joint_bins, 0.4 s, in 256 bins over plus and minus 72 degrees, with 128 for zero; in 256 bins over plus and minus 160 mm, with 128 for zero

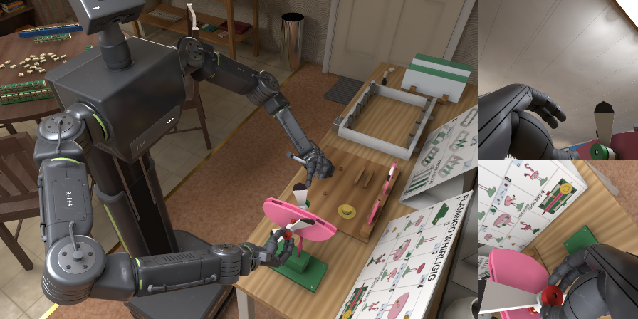R joints 81 44 -111 96 138 -13 83, 537 -27 219, 3 100 0, 46 -1 -89, 22, tips 12 21 105, 21 55 105, 5 55 105, -8 36 47, -18 35 43. L joints 36 46 -70 68 32 73 63, 519 183 221, 22 -97 0, -44 -10 -89, 36, tips 13 -15 105, 20 -64 106, 5 -64 106, -8 -34 55, -18 -33 50. Torso joints 827. Base. Camera 733 -494 981, -41 59 -70, 84 53 -4

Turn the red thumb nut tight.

128 128 128 128 128 128 128 111 128 124 128 128 134 128 128 132 128 128 127 132 128 127 131 128 128 128 128 128 128 128 115 128 128 128 128 128 128 128 128 128 128 128 128 128 128 128 128 128 128 128
